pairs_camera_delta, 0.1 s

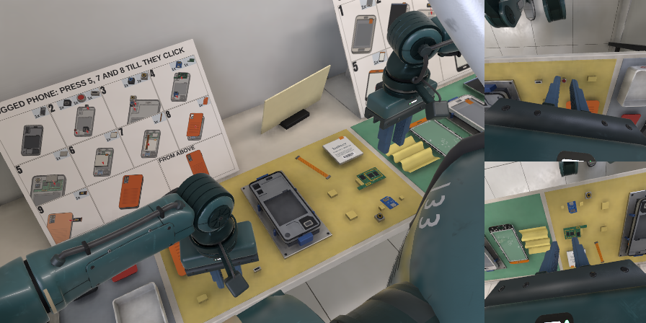R 280 -36 684, 13 70 70, -87 42 -26, 26. L -23 199 620, 13 70 70, -98 21 -3, 20. Base. Camera 1422, -13 -70 -70

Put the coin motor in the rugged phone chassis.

R: rotation rx=+0.1 ry=+0.0 rz=+0.0 | L: position x=+1 y=+0 z=+2 | base forward=+0 left=+0 turn_left=+0.0
